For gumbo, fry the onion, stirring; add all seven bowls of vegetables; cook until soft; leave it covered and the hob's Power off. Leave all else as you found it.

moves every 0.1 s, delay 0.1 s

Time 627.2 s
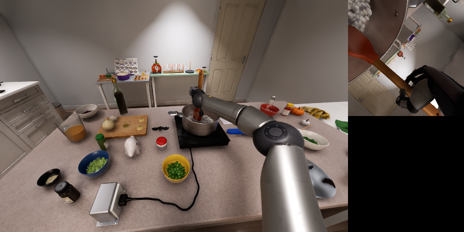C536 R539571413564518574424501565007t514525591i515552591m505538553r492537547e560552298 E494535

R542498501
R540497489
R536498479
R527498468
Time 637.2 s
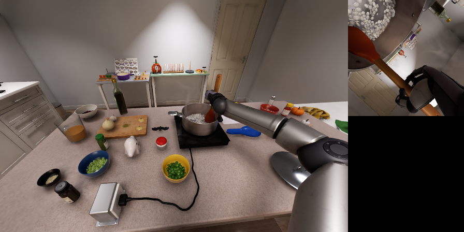C536 R557571398564518575424501565007t515525590i515552591m505538553r492537547e581554287 E494535

R466499461
R460499468
R455499477e490494507
R453499487
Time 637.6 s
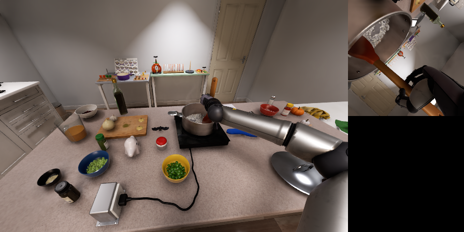C536 R547571387564518575424501565007t515525591i515552591m505538553r492537547e585553283 E494535

R454499500
R458500512
R465499523
R473499531
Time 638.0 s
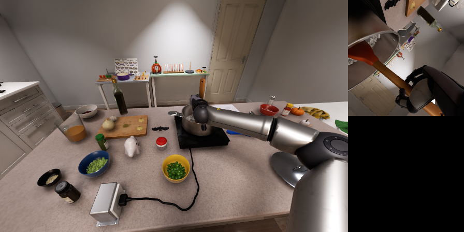C536 R534571387565517574424501565007t515525591i515552591m505538553r492537547e578551287 E494535

R484499536
R494499538
R504499538
R512499536
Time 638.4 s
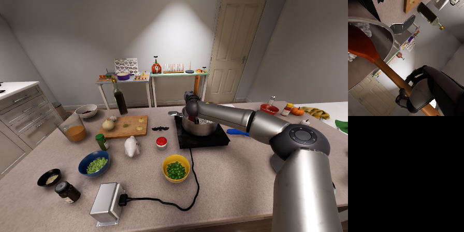C536 R529572398565518574425501566007t515525591i515552591m505538553r492537547e568551294 E494535

R520499531
R525498525
R529498518e505510501
R531498510
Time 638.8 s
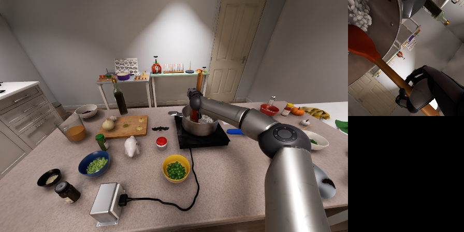C536 R535572408564518574424501565007t515525590i515552591m505538553r492537547e564553297 E494535

R530498502
R527498495
R522498489
R517498484
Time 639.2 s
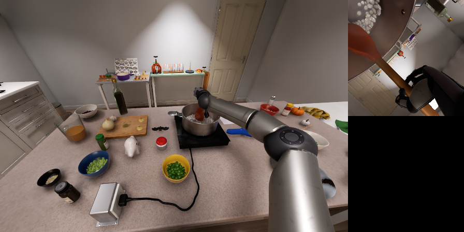C536 R544571409564518574424501565007t515525590i515552591m505538553r492537547e567555296 E494535

R512498481
R508499478
R502499477
R497499478
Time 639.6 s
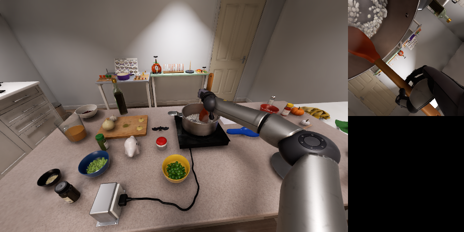C536 R549571404564518575424501565007t515525591i515552591m505538553r492537547e574554292 E494535

R492499479
R489499481
R486499484
R485499487
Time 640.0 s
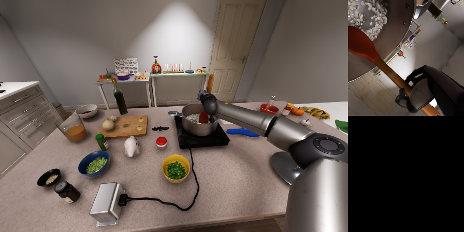C536 R547571398564518575424501565007t515525591i515552591m505538553r492537547e578553289 E494535

R484498491
R483498494
R483499497
R484499500
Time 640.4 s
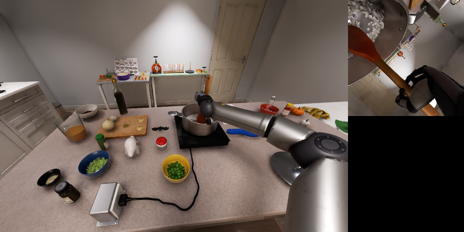C536 R543571395564518574424501565007t515525591i515552591m505538553r492537547e577552289 E494535

R485499503
R487499506
R488499509
R491499511
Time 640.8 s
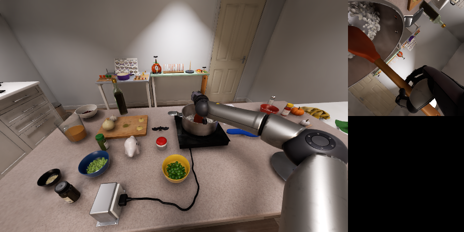C536 R538571396564518574424501565007t515525591i515552591m505538553r492537547e574552291 E494535

R493499509
hold
hold
hold
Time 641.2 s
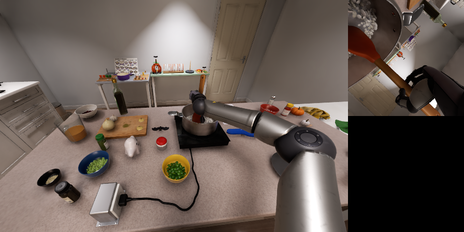C536 R537572399565518574424501565007t515525591i515552591m505538553r492537547e571552293 E494535

hold
hold
hold
hold
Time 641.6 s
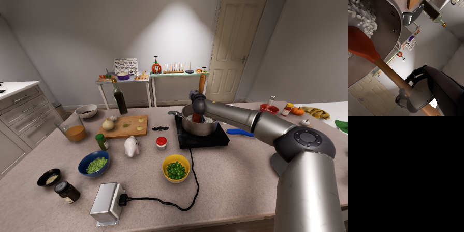C536 R536571399564518574424501565007t515525591i515552591m505538553r492537547e571552293 E494535

hold
hold
R499498504
R500498509
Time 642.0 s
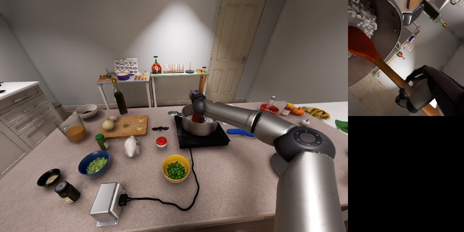C536 R536571399564518574424501565007t515525591i515552591m505538553r492537547e571552293 E494535

R502499514
R505499516
R509499517
R514499515
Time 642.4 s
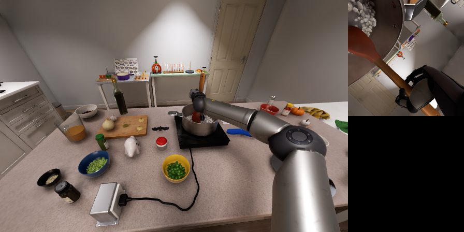C536 R537571404564518574424501565007t515525591i515552591m505538553r492537547e568552294 E494535

R518499512
R521499508e506507500
R523499503
R525498497
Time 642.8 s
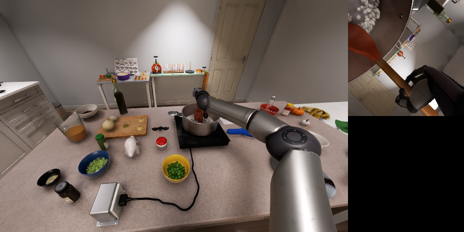C536 R542572408564518574424501565007t515525590i515552591m505538553r492537547e568554295 E494535

R524498490
R522497483
R517498476
R512498470
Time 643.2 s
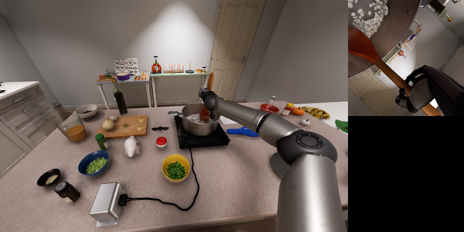C536 R550571406564518574424501565007t515525591i515552591m505538553r492537547e573554293 E494535

R504499465
R496499461
R486499460
R478498461t501523486i505477483
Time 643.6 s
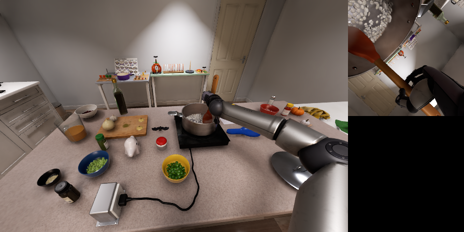C536 R553571397564518574424501565007t515525591i515552591m505538553r492537547e581554286 E494535

R469499465
R462499471
R456499480e488494508
R454499489
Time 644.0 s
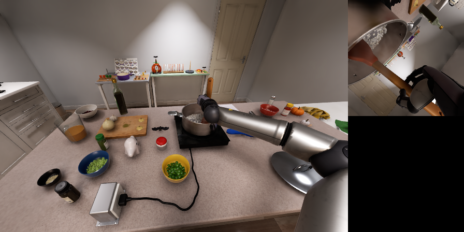C536 R543571385564517575424500565007t513525591i515552591m505538553r492537547e584552283 E494535

R455500502
R458499513
R465500525
R473499533
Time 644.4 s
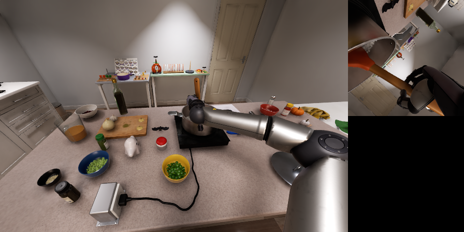C536 R530571386565518574424501565007t511525591i515552591m505538553r492537547e576550289 E494535

R484499540
R494499544
R505499545t506523486
R516499545
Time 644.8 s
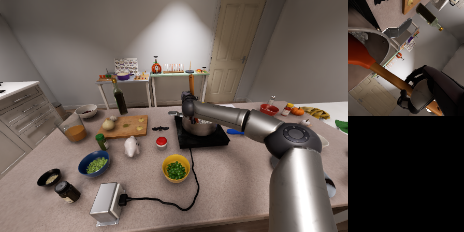C536 R526571398565518574425501566006t511525591i515552591m505538553r492537547e566551295 E494535

R526498541e488515510
R534498535
R541498526
R545498517
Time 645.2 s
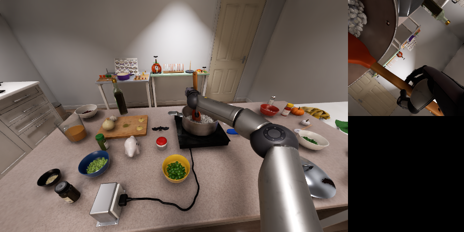C536 R533572411564518574424501565007t512525591i515552591m505538553r492537547e560555299 E494535

R546498506
R545498495
R541498484t506523485
R535499474
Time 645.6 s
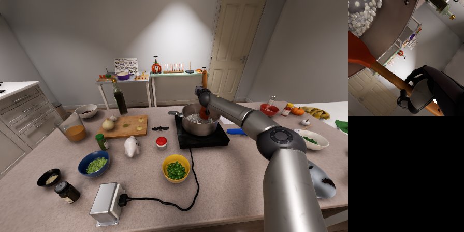C536 R547571413564518574424501565007t512525591i515552591m505538553r492537547e564556298 E494535

R526498465
R517498459e542500471
R505498455
R493499453
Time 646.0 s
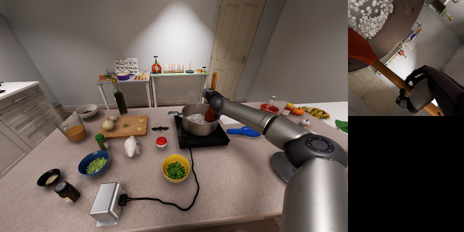C536 R556571404564518574424501565007t514525591i515552591m505538553r492537547e577555291 E494535

R481499455
R473498460
R466498468
R462499476
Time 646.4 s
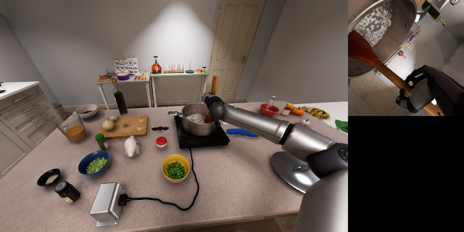C536 R551571391564518575424501565007t514525591i515552591m505538553r492537547e585555284 E494535

R460499486
R461500495
R464500504
R469500512
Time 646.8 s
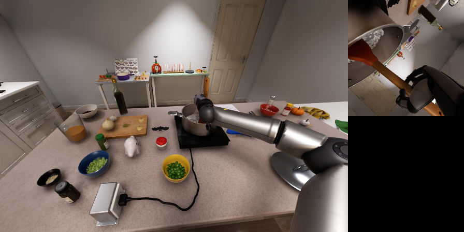C536 R539571386564517574424501565007t514525591i515552591m505538553r492537547e582553286 E494535

R475499519
R482499524
R490499527e480506516
R497499528e484507513
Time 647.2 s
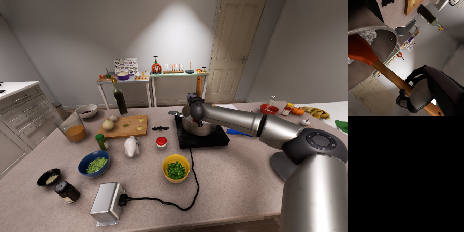C536 R532571392565518574424501566007t514525591i515552591m505538553r492537547e574551291 E494535

R505499526
R510499524
R514498520
R516499516
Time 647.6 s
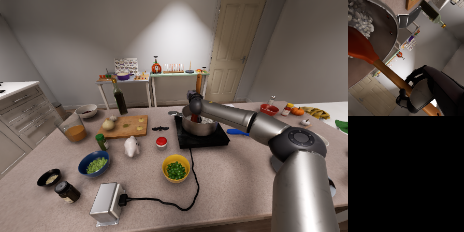C536 R534572401565518574424501565007t514525591i515552591m505538553r492537547e569553294 E494535

R518498511
R519498506
R519498501
R517498497
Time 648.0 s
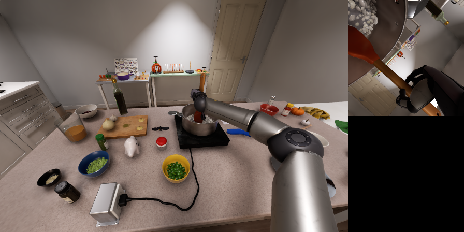C536 R539572404564518574424501565007t514525591i515552591m505538553r492537547e569554295 E494535

R515498493
R512498490t505523486
R509499487
R506499485
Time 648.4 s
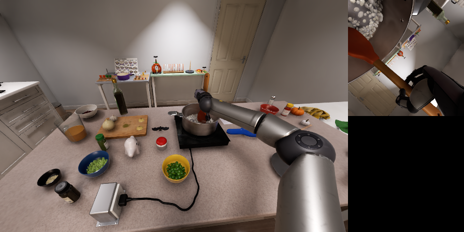C536 R544571403564518574424501565007t514525591i515552591m505538553r492537547e573555293 E494535

R503499484
R500498483
R497499483
R494499483
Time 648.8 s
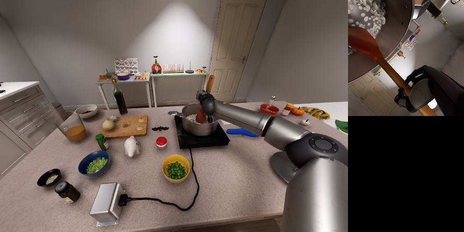C536 R546572398564518575424501565007t517525591i515552591m505538553r492537547e577554290 E494535

R491499484
R488499485
R485499487
R483499490
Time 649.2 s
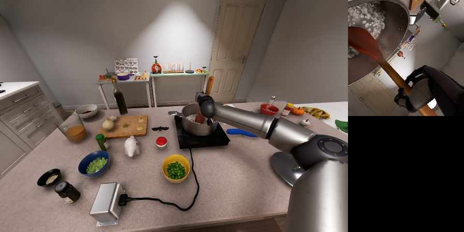C536 R544572394564518575424501565007t517525591i515552591m505538553r492537547e579554288 E494535

R481498493
R480499497e491500506
R479499501e489501508
R480499506
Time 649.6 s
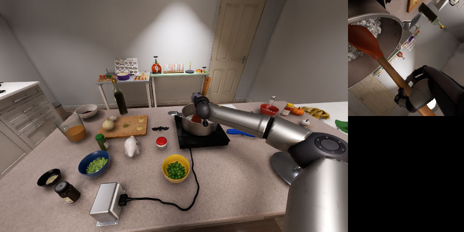C536 R538571392564518574424501565007t517525591i515552591m505538553r492537547e577552289 E494535

R482499511t500523486
R485499515
R489499512
hold
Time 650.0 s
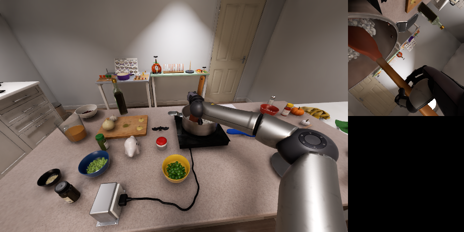C536 R533571396564518574424501565007t516525591i515552591m505538553r492537547e572553292 E494535

hold
hold
hold
hold
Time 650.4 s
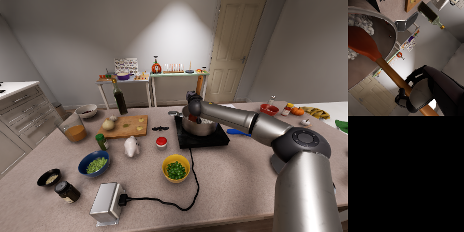C536 R532572397564518574424501565007t516525591i515552591m505538553r492537547e570553294 E494535

hold
hold
hold
hold
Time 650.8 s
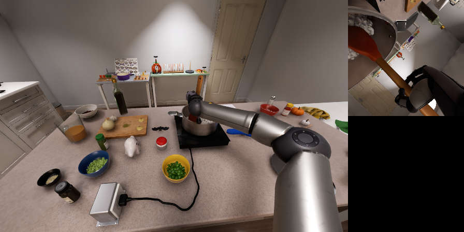C536 R532572397564518574424501565007t516525591i515552591m505538553r492537547e570553294 E494535

R499498508
R500498517
R503499525
R508499528
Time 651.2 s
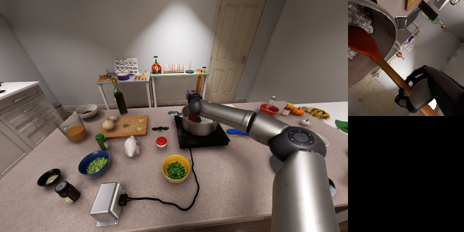C536 R532571399564518574424501565007t516525591i515552591m505538553r492537547e569553295 E494535

R516499527
R523498524
R530499519
R534498513
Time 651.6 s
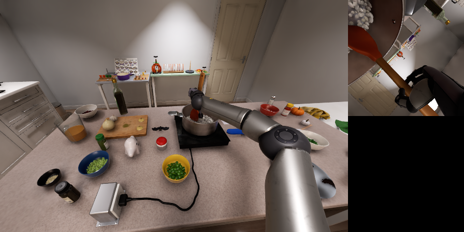C536 R537571409564518574424501565007t516525591i515552591m505538553r492537547e565555297 E494535

R536498504
R536498496
R535498485
R531498476e536502479
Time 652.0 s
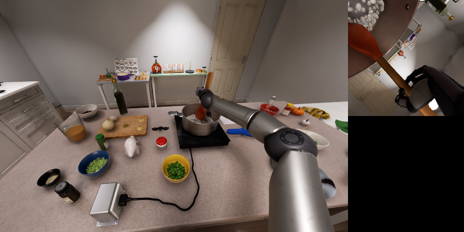C536 R548571411564518574424501565007t516525591i515552591m505538553r492537547e568556296 E494535

R523499466
R514498459
R502498455
R490498453
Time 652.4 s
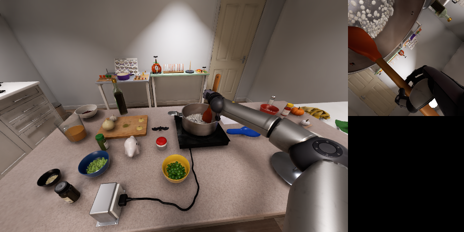C536 R556572401564518575424501565007t516525591i515552591m505538553r492537547e579556289 E494535

R479499455
R470499458
R462499465t500523486
R457499473
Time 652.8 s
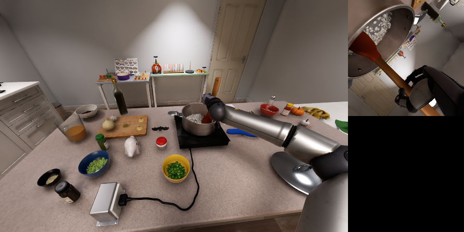C536 R551571389564518575424501565007t516525591i515552591m505538553r492537547e586556283 E494535

R453499484
R452500495e475493519
R454500506
R459500516
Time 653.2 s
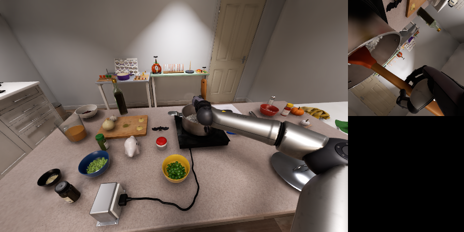C536 R538571383564517575424501565007t513525591i515552591m505538553r492537547e582553285 E494535

R466499526
R474499534
R484499541
R494499544
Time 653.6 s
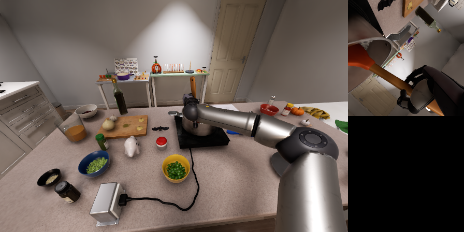C536 R526571391565518574425501566007t511525591i515552591m505538553r492537547e571552293 E494535

R505499545
R516499544
R526498541
R534498535e494514507
